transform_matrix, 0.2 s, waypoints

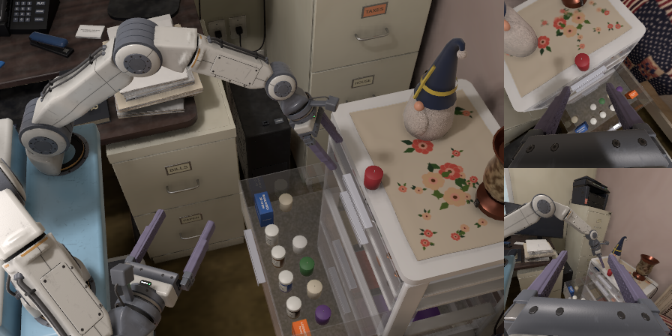R 557 -232 1181, 52 85 -7, 85 -51 11, 80. L 913 41 919, 49 -24 -84, -45 -89 0, 71. Camera 604 -726 1989, 9 58 -81, 98 -20 -4
right matrix: -0.059 0.853 0.519 0.557 0.118 -0.511 0.852 -0.232 0.991 0.112 -0.070 1.181; gripper: 0.080
left matrix: 0.749 -0.448 0.488 0.913 -0.376 -0.894 -0.243 0.041 0.545 -0.001 -0.838 0.919; gripper: 0.071

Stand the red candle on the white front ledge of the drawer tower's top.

done
